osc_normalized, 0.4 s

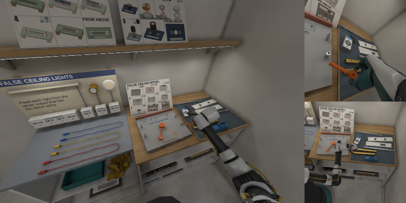R 467 -517 889, -5 -7 -100, 83 -55 0, 13, tips 16 28 125, 15 67 125, 7 45 63, -10 43 56, -22 42 51. Base. Camera 91 -33 1469, 77 -25 -59, -30 -95 1

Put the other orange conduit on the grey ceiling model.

[0.055, 0.376, -0.025, 0.005, 0.000, -0.254, 0.99, 0.000, 0.000, 0.000, 0.000, 0.000, 0.000, 0.000, 0.000, 0.000, 0.000, 0.000, 0.000, 0.000, 0.000, 0.000, 0.000, 0.000, 0.000]
